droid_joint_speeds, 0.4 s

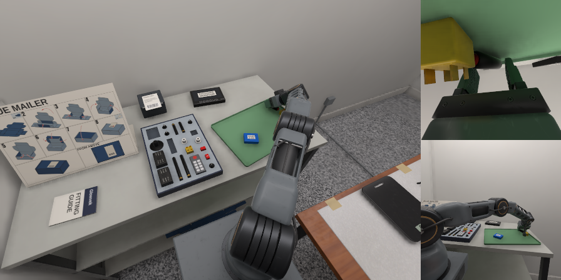R joints 46 74 38 45 47 104, 628 -451 33, 68 4 -73, -6 100 0, 52. Torso joints 469. Base. Head -21 50. Camera 11 138 672, 60 -23 -77, -36 -93 0

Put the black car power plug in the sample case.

[0.00, 0.00, 0.01, 0.00, 0.00, 0.00, 0.87, 0.000, 0.000, 0.000, 0.000, 0.00, 0.00]
